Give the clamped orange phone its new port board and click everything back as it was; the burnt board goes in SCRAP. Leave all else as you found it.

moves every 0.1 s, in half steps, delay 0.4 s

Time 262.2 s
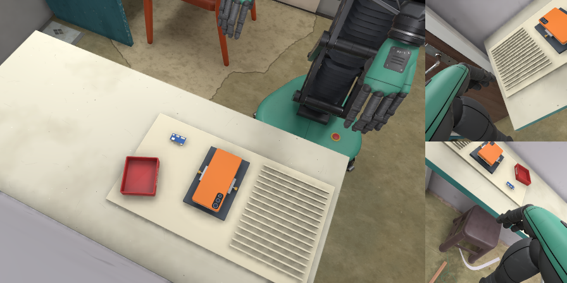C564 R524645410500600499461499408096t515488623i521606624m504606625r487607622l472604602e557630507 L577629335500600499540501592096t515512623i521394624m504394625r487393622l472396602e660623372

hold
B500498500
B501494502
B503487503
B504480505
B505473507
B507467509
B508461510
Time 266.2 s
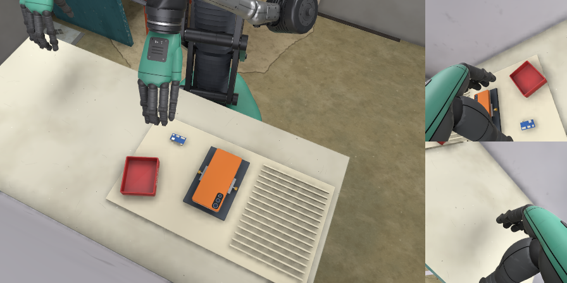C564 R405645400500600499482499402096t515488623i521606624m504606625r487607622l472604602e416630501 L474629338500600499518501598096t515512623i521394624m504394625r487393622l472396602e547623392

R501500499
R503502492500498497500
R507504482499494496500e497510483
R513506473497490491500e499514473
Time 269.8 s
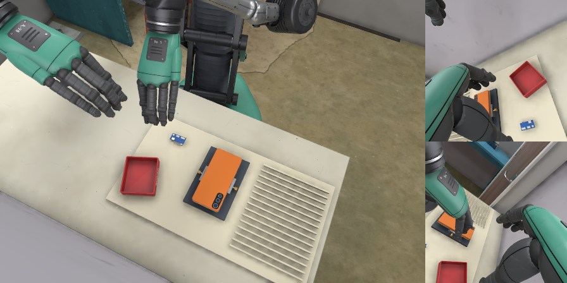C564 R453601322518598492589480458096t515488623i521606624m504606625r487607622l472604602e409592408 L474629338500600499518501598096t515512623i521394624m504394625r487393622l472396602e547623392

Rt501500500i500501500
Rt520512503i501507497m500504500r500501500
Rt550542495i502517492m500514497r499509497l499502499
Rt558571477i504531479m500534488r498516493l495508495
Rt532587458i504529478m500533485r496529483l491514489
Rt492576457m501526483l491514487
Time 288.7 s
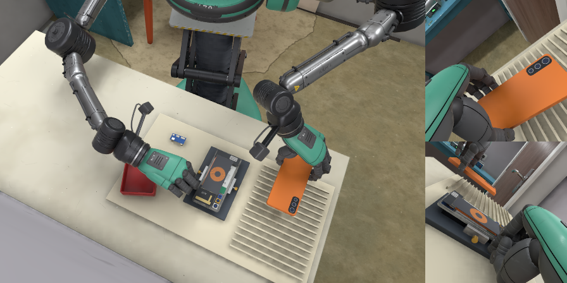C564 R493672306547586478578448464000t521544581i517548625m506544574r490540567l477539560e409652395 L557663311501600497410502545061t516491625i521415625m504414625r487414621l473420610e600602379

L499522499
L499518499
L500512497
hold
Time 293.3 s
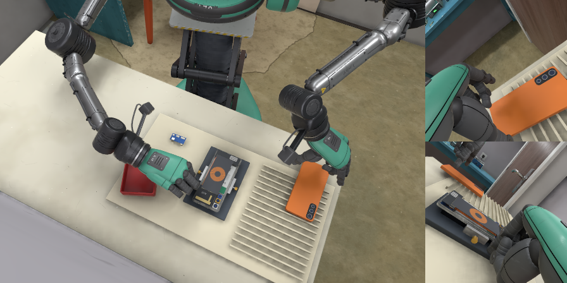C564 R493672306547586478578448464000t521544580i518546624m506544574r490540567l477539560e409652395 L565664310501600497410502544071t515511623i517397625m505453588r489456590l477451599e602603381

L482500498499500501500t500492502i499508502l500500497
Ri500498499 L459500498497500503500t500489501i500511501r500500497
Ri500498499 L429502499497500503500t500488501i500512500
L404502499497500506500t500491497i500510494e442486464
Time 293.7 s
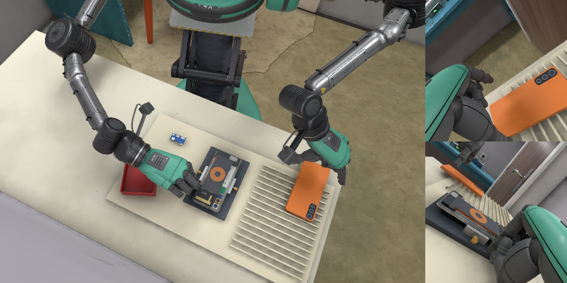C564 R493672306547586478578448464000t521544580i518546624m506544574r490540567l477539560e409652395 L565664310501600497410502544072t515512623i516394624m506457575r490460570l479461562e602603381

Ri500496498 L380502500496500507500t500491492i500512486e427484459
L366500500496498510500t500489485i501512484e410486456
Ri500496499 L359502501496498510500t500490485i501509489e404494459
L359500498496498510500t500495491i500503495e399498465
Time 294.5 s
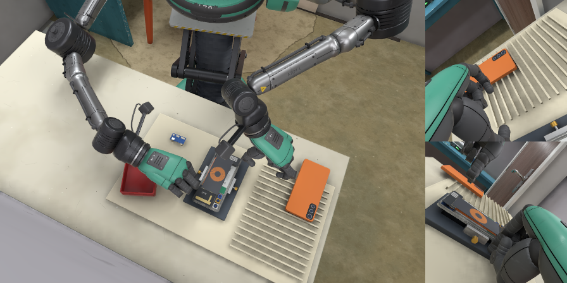C564 R493672306547586478578448464000t521544581i517548625m506544574r490540567l477539560e409653395 L527663310493599492410498543030t516485609i516424608m506456574r490460566l479461559e575600367

Ri500498500 L486522497t501500499i500499500m500500501r500500501l500500501
Ri500499500
Ri500498500 Li500499500
Ri500495498
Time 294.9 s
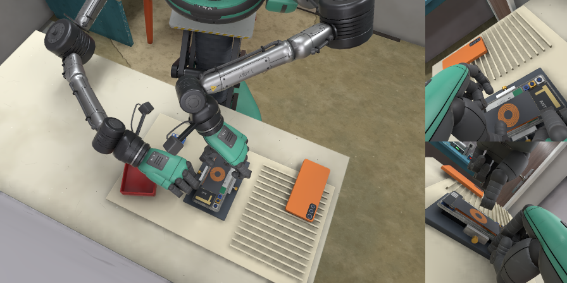C564 R493672306547586478578448464000t521544581i517549624m506544574r490540567l477539560e409653395 L507666310490599489410495543026t516482607i516425608m507456574r491460566l479461559e563602364

Lr500500499
hold
Ri500496499 L501504499499498501500
L503512500496498501500
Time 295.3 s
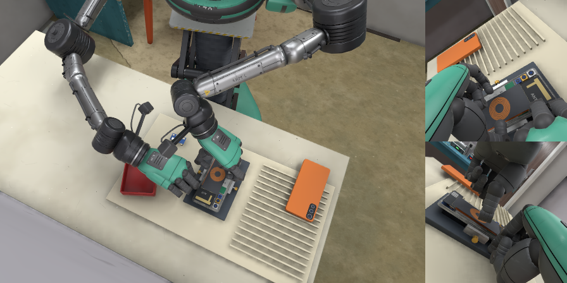C564 R493672306547586478578448464000t521544581i517548625m506544574r490540567l477539560e409653395 L506667310489599489410495543027t517482606i516424607m506456575r490460567l478461560e562603363

Ri500497499 L504516499
L504516499
L501512499
L500512497
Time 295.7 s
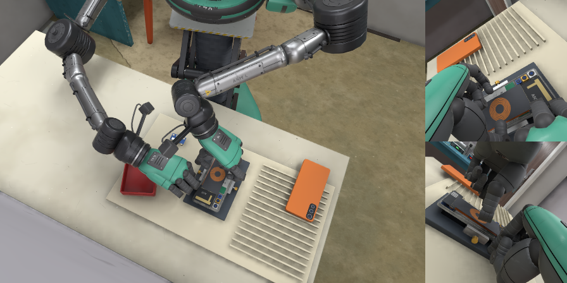C564 R493672306547586478578448464000t521544581i517548624m506544574r490540567l477539560e409653395 L506668310489599487410495542027t517482606i516424607m506456575r490460566l478461560e563603363

L500510497
hold
hold
L499504499
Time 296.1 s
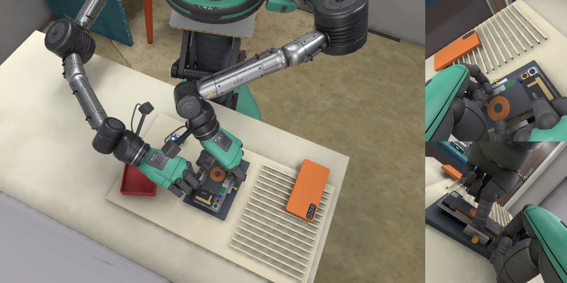C564 R493672306547586478578448464000t521544581i517548624m506544574r490540567l477539560e409653395 L507671310489598486410496542027t517482606i516424607m506456575r490460566l478461560e563604363

L499506499
Li500500501
hold
Ri500497499
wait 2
L500502500499500496500i499499502
L500500500497500494500t500500501e487492501
L499500499
L499500499499500499500
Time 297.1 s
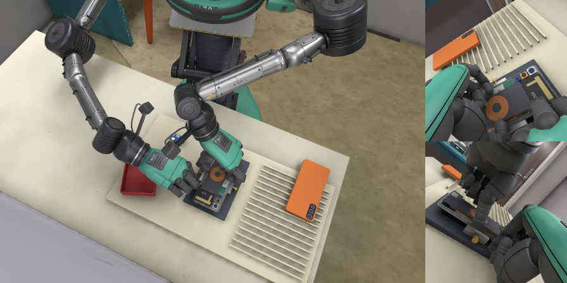C564 R493672306547586478578448464000t521544581i517548625m506544574r490540567l477539560e409653395 L507671310489598486409496542026t517482606i517425607m506456575r490460566l478461560e563605363

Li500500499
Lt499500500
Lt499500499
hold
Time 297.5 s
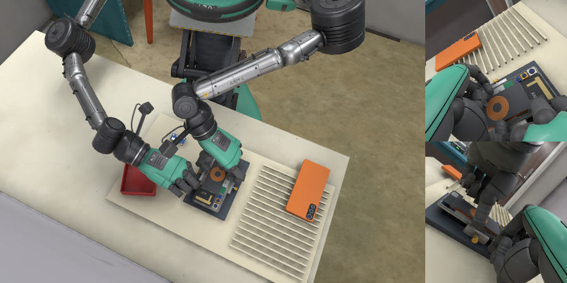C564 R493672306547586478578448464000t521544581i517548625m506544574r490540567l477539560e409652395 L507671310492598485409499542027t517482607i516424609m506456575r490460566l478461560e562603363

L501502499
hold
L500502497
L500502497
hold
Lt501498501i501503500
Lt501496501i501505500
Lt501496500i501505500
Lt500501500i500505500
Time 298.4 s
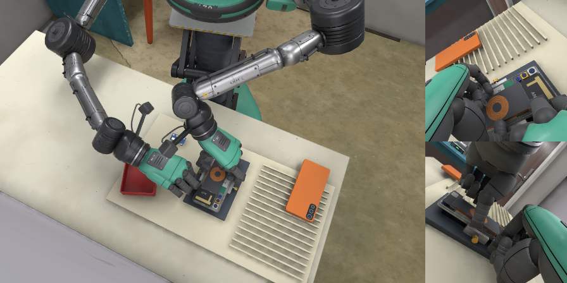C564 R493672306547586478578448464000t521544581i517548625m506544574r490540567l477539560e409652395 L507671310492598484409499542026t516482606i516424608m506456575r490460566l478461560e562603363

Lt500500499i500502499m500500499
Lt500497499i500503498m500500497r500500498l501500498
Lt500495499r500500497l501500497
Lt500495499i500504499m500500497r500500497
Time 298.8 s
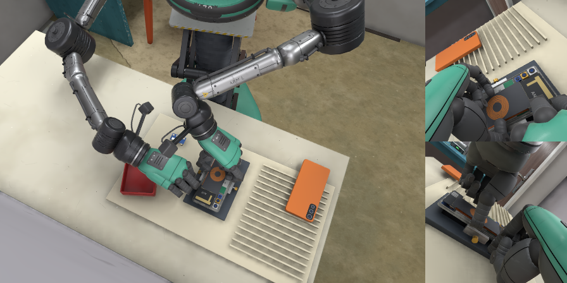C564 R493672306547586478578448464000t521544581i517548625m506544574r490540567l477539560e409652395 L507671310492598484409499542023t516481607i517428608m506456575r490460566l478461560e562603363

Ri500497498 L500502497500500497500m500500497r500500497l501500497
L500500497497500494500m500500497r500500497
L500498497497500491500m500500497r500500497l500500498
L501496499497500491500
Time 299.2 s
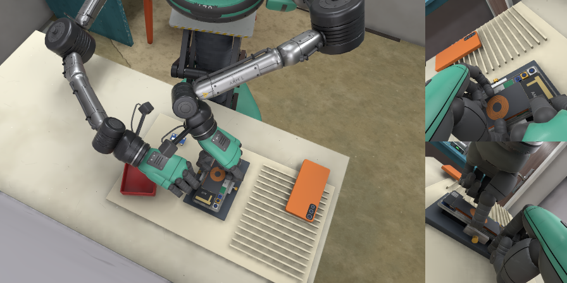C564 R493672306547586478578448464000t521544581i517548625m506544574r490540567l477539560e409652395 L507671310492598484409499542023t516480607i517429607m506456572r490460563l479461557e562603363

Ri501495498 L501494499494500491500i501505498m500500497r500499498l500499498
L501492499496500493500
Ri501494498 L500496497497500494500t500495498i501506498m500500497r500499498l500499498
L500496497
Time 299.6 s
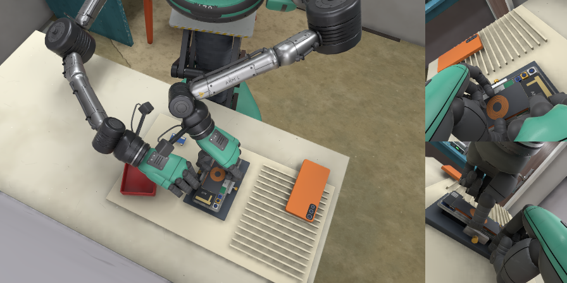C564 R493672306547586478578448464000t521544581i517549624m506544574r490540567l477539560e409652395 L507671310497599483410504543022t517480607i517429608m506456568r490460560l479461555e559603363

L500496497501500501500
Ri501494498 L500492497506500509500m500499498r499499499l500499499
L500492497507500513500
Ri501493498 L501494499506500511500
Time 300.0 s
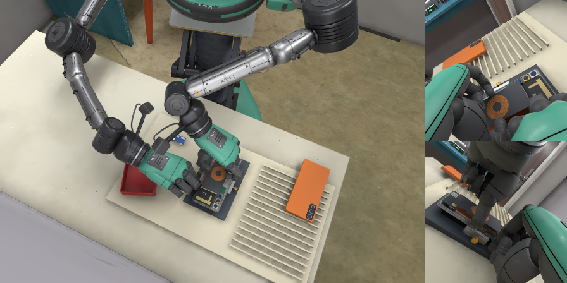C564 R493672306547586478578448464000t521544581i517549624m506544574r490540567l477539560e409652395 L507669310501598480410509542022t517479607i517429608m506456564r491459558l479460552e558602363

Lr500499499l500499499
hold
Ri501495498
hold
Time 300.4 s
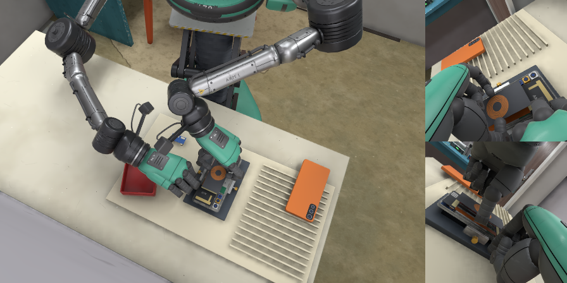C564 R493672306547586478578448464000t521544581i517548624m506544574r490540567l477539560e409652395 L507668310494599484410502543022t517479607i517429608m506455563r490458557l478459552e561602363

hold
L507492487
Ri501494498 L517484475
L535486452
L552494433e516500502
Ri501495498 L568500412501500499500
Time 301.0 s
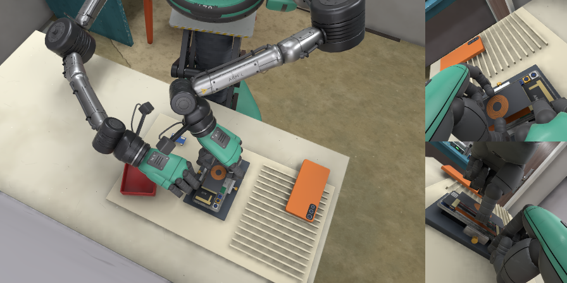C564 R493672306547586478578448464000t521544581i517548624m506544574r490540567l477539560e409652395 L507668310494599484410501543022t517479607i517429608m506455563r490458556l478458551e562602363

L573502403
L568510412
L556518429499500499500
Ri500495498 L535534455
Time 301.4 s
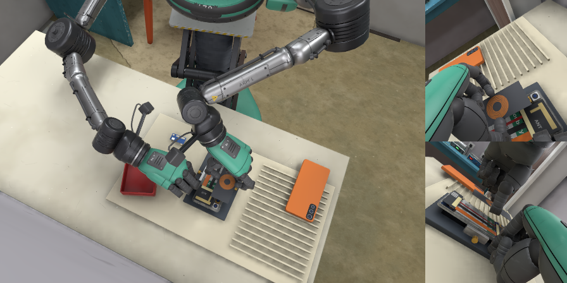C564 R493672306547586478578448464000t521544580i517547624m506544574r490540567l477539560e409652395 L515665299494599485409501543022t517479607i517429608m506455563r490458556l478458551e565603364

L516546479
Ri500496499 L504542493e496514496
L500530497
Ri500497499 L499520499
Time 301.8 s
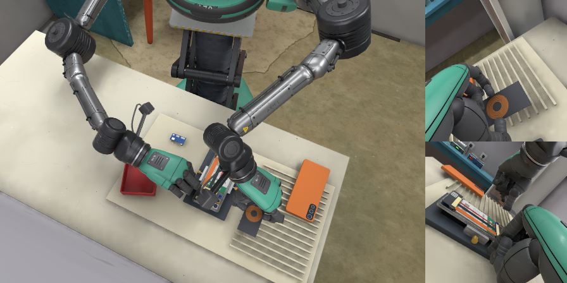C564 R493672306547586478578448464000t521544580i517546624m506544574r490540567l477539560e409652395 L528667283495599485409501542022t517479607i517429608m506455563r490458556l478458551e565608362

L500520500
L500514500
hold
hold
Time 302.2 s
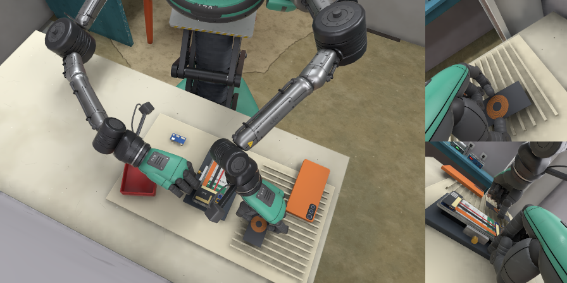C564 R493672306547586478578448464000t521544581i517548624m506544574r490540567l477539560e409652395 L530674281495599485410502543022t517479607i517429608m506455563r490458556l478458551e565610361

Lt500496499i501506498m500500501l500501501
Lt499499499i500502499m500501505r500502502l501502502
Ri500497499 Lt499502500i500497500m500502508r500501505l500501504
L500502497t498503500i499495500m500500506r500501509l501501505
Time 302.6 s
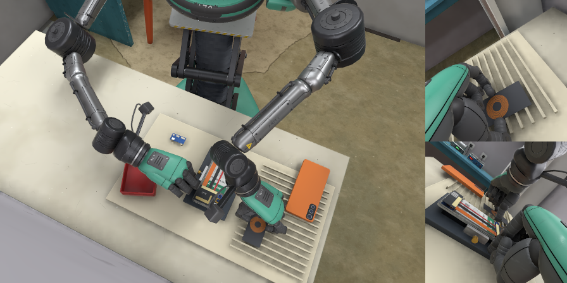C564 R493672306547586478578448464000t521544581i517548624m506544574r490540567l477539560e409652395 L530676282495599485410502543022t517479607i517428608m506455563r490458556l478458551e565611361

Lt498503500m500500506r500501507
Lt499503500i500496500m500500505l500500502
L499500499i500499500r500500502l500500502
L499498499t500502500
L500494497i500501500
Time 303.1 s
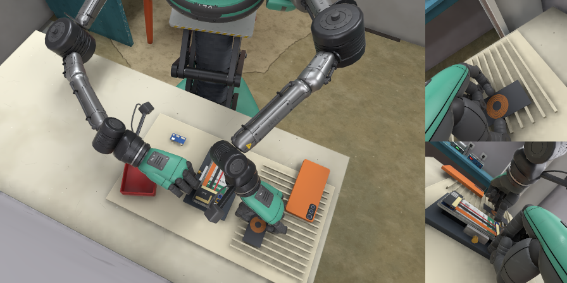C564 R493672306547586478578448464000t521544581i517548624m506544574r490540567l477539560e409652395 L530676281495599485410502543025t516481606i516425608m506456570r490459563l478460556e565611361

L500490497t501500500l500500501
L501484499t501499500
L501482499l500501501
L501486499
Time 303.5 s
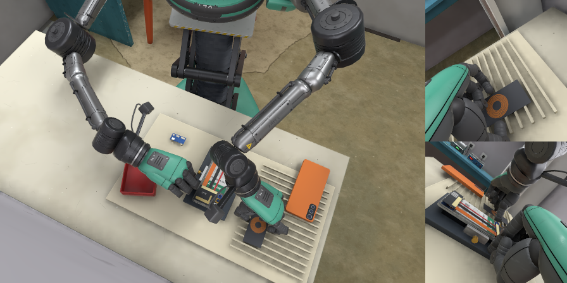C564 R493672306547586478578448464000t521544581i517548624m506544574r490540567l477539560e409652395 L529676281495599485410502543028t515483607i516423608m506457575r490460566l478460558e565611361

L500494497
Ll501500500
hold
hold
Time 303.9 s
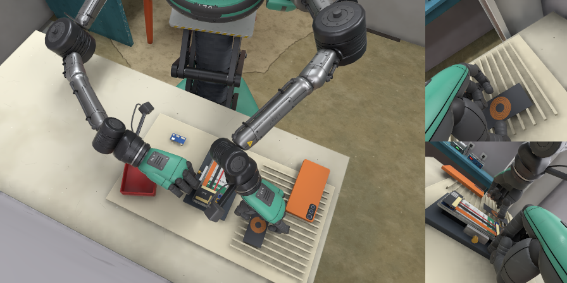C564 R493672306547586478578448464000t521544581i517548624m506544574r490540567l477539560e409652395 L530673281495599485410502543027t516482607i516424608m506457575r490460566l478461559e565610362

L500482500t500495500i500505500
L499466504500502500500
L496464513500516500500i501505500
L491478525501532499500i500504500e544472516
L488488539501552499500t500499500i500503500e568470524
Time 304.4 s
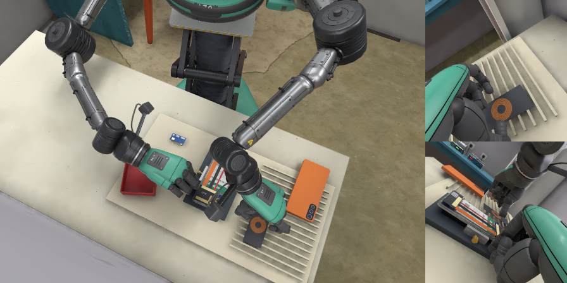C564 R493672306547586478578448464000t521544581i517548624m506544574r490540567l477539560e409652395 L529672281495599485410502543027t516482607i516424608m506457575r490460566l479461559e565609362

L484496552501570501500t500501500e584476532
L482500562501580501500t501498499i501504499m500500499r500500499
L479504568503584500500t501499500i500500499r500500499
L476496568501586501500t500497499i500502499
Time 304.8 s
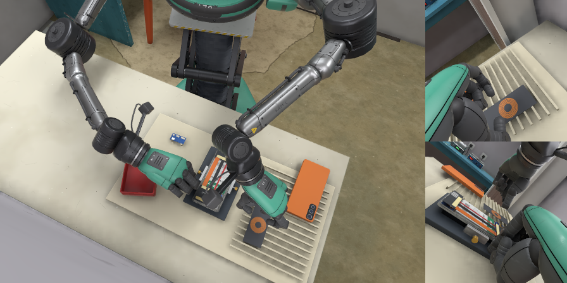C564 R493672306547586478578448464000t521544581i517548625m506544574r490540567l477539560e410652395 L528666285493599486417502556019t516477607i517431608m506457575r490460566l479461559e574604365

L476500568501588501500t500499500i500498500r500500501e580512545
L478500566501588501500i500499501m500500501e567512543
L478502563501584501500
L481502549501574501500
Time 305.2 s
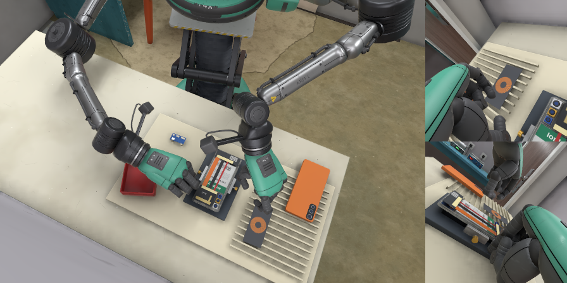C564 R493672306547586478578448464000t521544581i517548625m506544574r490540567l477539560e409652395 L523665299487599492461502592016t517476606i517433607m506457574r490460566l479461559e592603373

L485506537501562501500
L491514525503538500500
L493522518503516500500
L496518510
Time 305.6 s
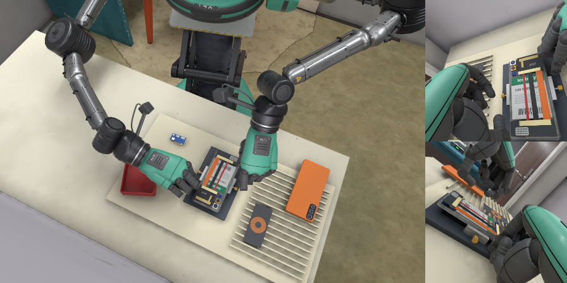C564 R493672306547586478578448464000t521544581i517548625m506544574r490540567l477539560e409652395 L518665314485599502526502597016t517475606i517432608m506457575r490460567l479461559e604607381

hold
hold
hold
L500510494499500501500
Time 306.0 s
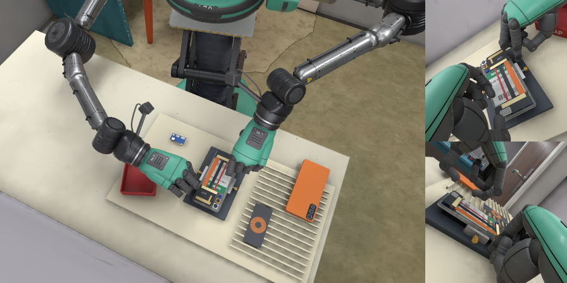C564 R493672306547586478578448464000t521544581i517548625m506544574r490540567l477539560e409652395 L516668319486599505543501590016t517475606i517432608m506457575r490460567l479461559e606609382

L500516494
L500518497
L500514497
L500510497501500501500
Ri500497498
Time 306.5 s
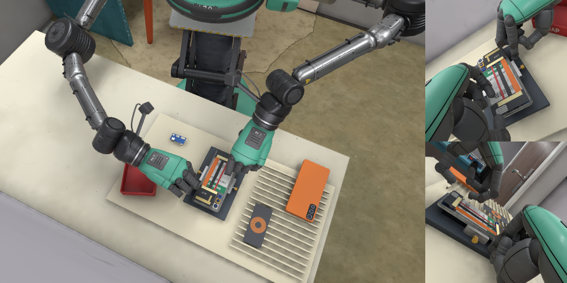C564 R493672306547586478578448464000t521544581i517548625m506544574r490540567l477539560e409652395 L516669318485599505543502590016t517475606i517432608m506457575r490460567l479461559e606610382

hold
hold
L500500500
Ri501496498
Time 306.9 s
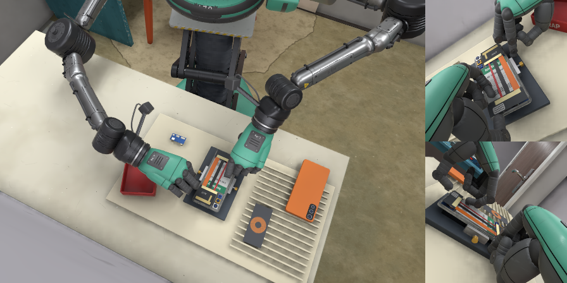C564 R493672306547586478578448464000t521544581i517548625m506544574r490540567l477539560e409652395 L516672318485599505543502590016t517475606i517432608m506457575r490460567l479461559e606611382

Ri501495498
hold
hold
Lt500495500i500505500
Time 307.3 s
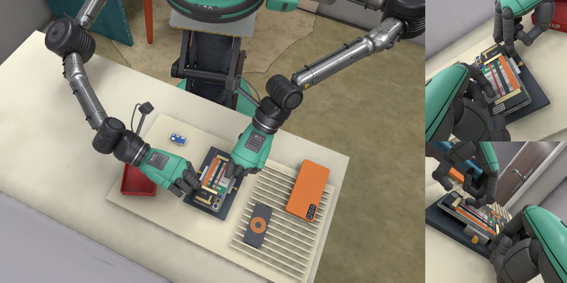C564 R493672306547586478578448464000t521544581i517549624m506544574r490540567l477539560e409652395 L516672318485599505543502590016t517475606i517432608m506457575r490460567l479461559e606611382

Ri501494498 Lt500490500
Lt500496500i500505500
Li501505500
Lt500504499i500501499r500500499
Ri501494498 Lt501499499i501504498m500500498r500500498l500500499
Ri501493498 Lt501497499i501504498m500500497r500500497l500500498
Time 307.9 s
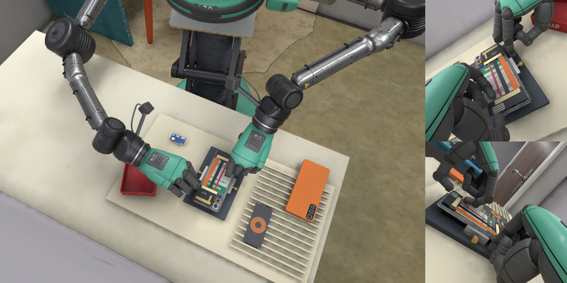C564 R493672306547586478578448464000t521544581i517549624m506544574r490540567l477539560e409652395 L516671318485599505543502590008t517469606i518436608m506457575r490460567l479461559e606611382

Lm500500497r500500497l500500497
Ri501493497 Lt500497499i500504499m500500497r500500497
Ri501494498 Lt500496498i500505498m500500497l500499498
L499500499497500500500t500495498i501506498m500500497r500499498l500499498
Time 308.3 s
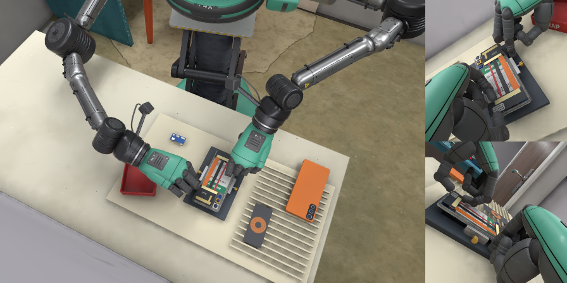C564 R493672306547586478578448464000t521544581i517548625m506544574r490540567l477539560e409652395 L516671318485599505542502591007t518470606i518439607m506457573r490460565l479461558e606611382

L500500500494500503500t500494497i501507497m500500497r500499498l500499498e501496504
Ri501495498 L500496500493500504500i502508497r500499498
L500494500494500503500t501493497i502509496m500499498r500499498l500500498
L499490499
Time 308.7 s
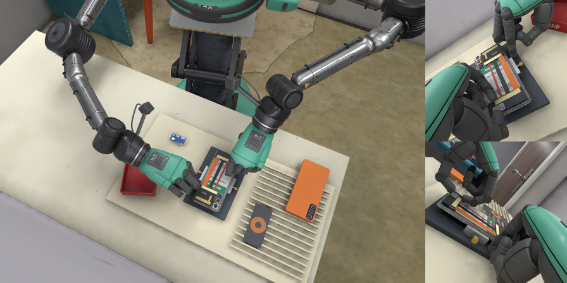C564 R493672306547586478578448464000t521544581i517547624m506544574r490540567l477539560e409652395 L516671318485599504543503590006t518469606i518439608m506457569r490460562l479460555e606611382

L499484499499500501500t501491495i502511494m500499498r499499498l500499498
Ri501494498 L499480499500500500500
L500490500504500499500t500493497i501509496m500500498r500499498
Ri501494498 L500494497506500497500t500496498i500506497m500501500r500500499l501500501
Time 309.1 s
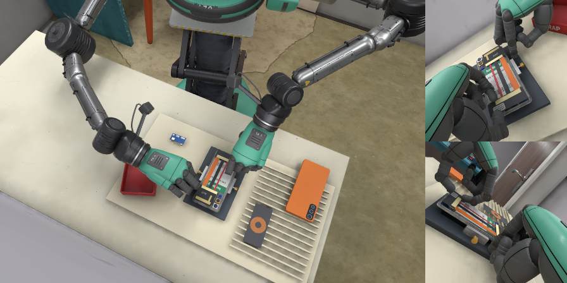C564 R493672306547586478578448464000t521544581i517547624m506544574r490540567l477539560e409652395 L517671318483599501542506590006t518469607i518439609m506456566r490458559l478460553e607610383

L500496497507500496500m500500502r500501501l501501502
L500496497506500497500m500500503r500501502
Lr500501502l500501502
Ri501495498
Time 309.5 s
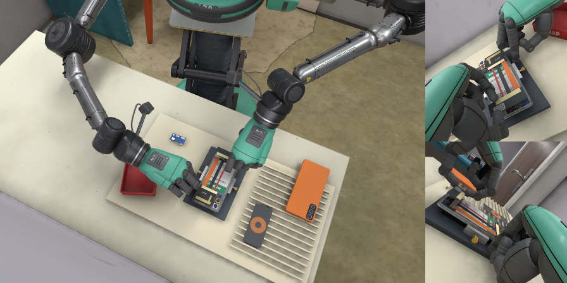C564 R493672306547586478578448464000t521544581i517547624m506544574r490540567l477539560e409652395 L516668319483599502542505590006t518469607i518440609m506456564r490457557l478458552e607609383

Lr500500501
Ri500496498
Ri500497499 L503496497500498500500m500500501
L510490493500494500500
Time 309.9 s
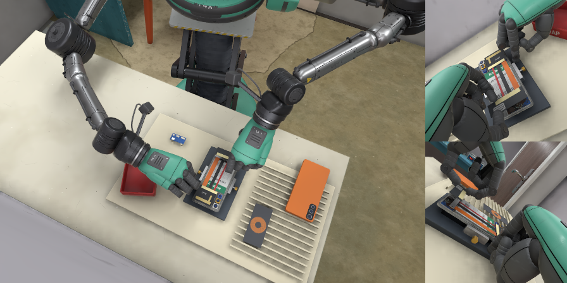C564 R493672306547586478578448464000t521544580i518547624m506544574r490540567l477539560e409652395 L516667318485599505542502591006t518469607i518440609m506456567r490459560l478460555e606609382

L516488490500482500500
L520494489499464499500
L523498489499444499500
L527500485499428499500e482478490
L534500481497418497500e466474480
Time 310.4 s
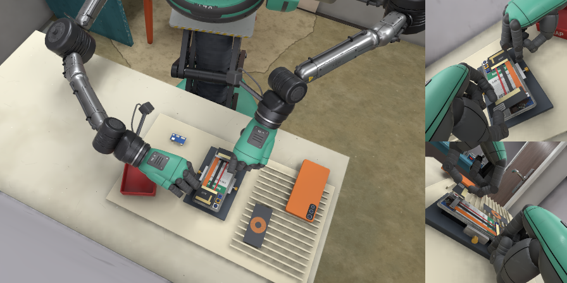C564 R493672306547586478578448464000t521544580i517547624m506544574r490540567l477539560e409652395 L518665318484599504537502593006t518469607i518440609m506456568r490459560l478460555e607609383

L537500481497414497500e458474474
L538502479497414497500e451476470
L538502476497414497500
L536504479499416496500
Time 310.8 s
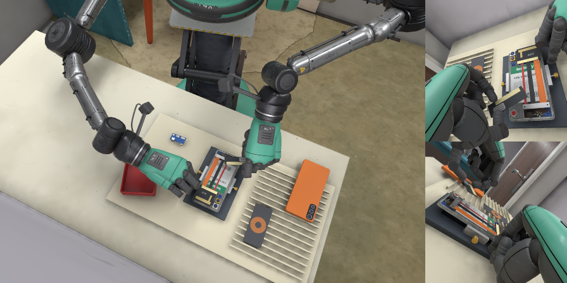C564 R493672306547586478578448464000t521544580i517547624m506544574r490540567l477539560e409652395 L524665315485599495491503600006t518469607i518440609m506456568r490459560l478460555e604605381

L530506482499420496500
L526512486499434496500
Ri500497499 L523520486500452497500e463502480
L519530490501472499500
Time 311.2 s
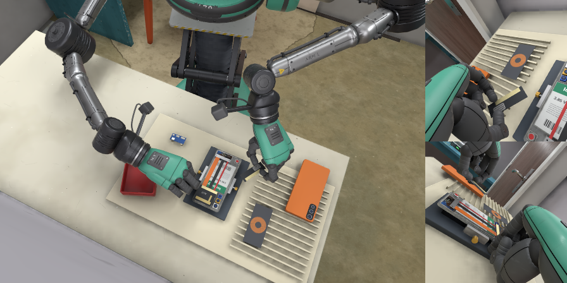C564 R493672306547586478578448464000t521544580i517548624m506544574r490540567l477539560e409652395 L532665310492599486436506576006t518469607i518440609m506456568r490459560l478460555e594602375

L510538493500488500500
L503536497
hold
hold
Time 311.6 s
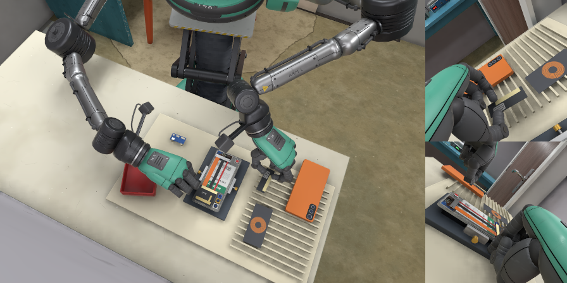C564 R493672306547586478578448464000t521544580i517548624m506544574r490540567l477539560e409652395 L537668308499599483413507548006t518469607i518440609m506456568r490459560l478460555e586602370

hold
hold
hold
L499510499501498499500
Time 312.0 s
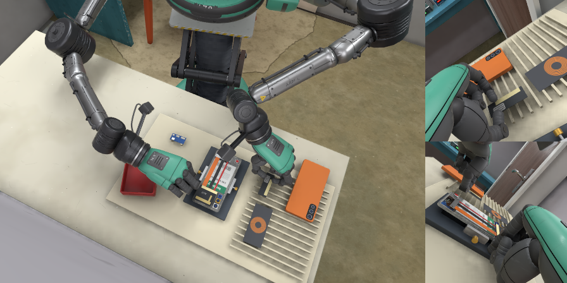C564 R493672306547586478578448464000t521544580i517548625m506544574r490540567l477539560e409652395 L538673308499599483412507547006t518469607i518440609m506456568r490459560l478460555e586604369

L497516500
L497518500503498500500
L499514499
L501512499
L501512499
hold
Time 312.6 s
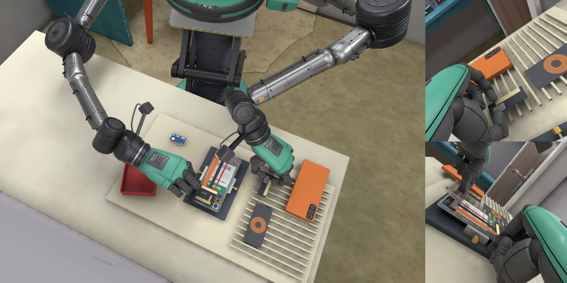C564 R493672306547586478578448464000t521544580i517548625m506544574r490540567l477539560e409652395 L537675308500599484412507546006t518469607i518440609m506456568r490459560l478460555e585605369

hold
Lt498497499
hold
Lt499498499i501505497
